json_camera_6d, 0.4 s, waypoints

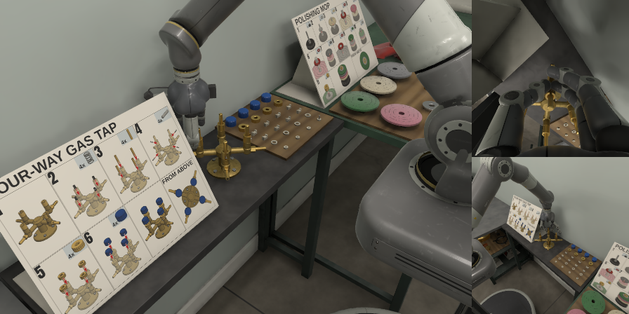R -110 -42 1085, 1 79 61, -15 -60 78, 0, tips 0 -11 175, 30 1 174, 0 10 178, -30 94 176. Base. Camera 727, 0 -79 -61
{"arm": {"position": [-0.110, -0.042, 1.085], "rotation": [-0.988, 0.098, -0.118, -0.154, -0.601, 0.784], "gripper": 0.000, "thumb": [0.000, -0.011, 0.175], "index": [0.030, 0.001, 0.174], "middle": [0.000, 0.010, 0.178], "ring": [-0.030, 0.094, 0.176]}, "base": [0.000, 0.000, 0.000]}

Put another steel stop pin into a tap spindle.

{"arm": {"position": [-0.105, -0.043, 1.085], "rotation": [-0.988, 0.099, -0.116, -0.152, -0.600, 0.785], "gripper": 0.000, "thumb": [0.000, -0.001, 0.172], "index": [0.030, 0.001, 0.174], "middle": [0.000, -0.004, 0.171], "ring": [-0.030, 0.095, 0.176]}, "base": [0.000, 0.000, -0.001]}
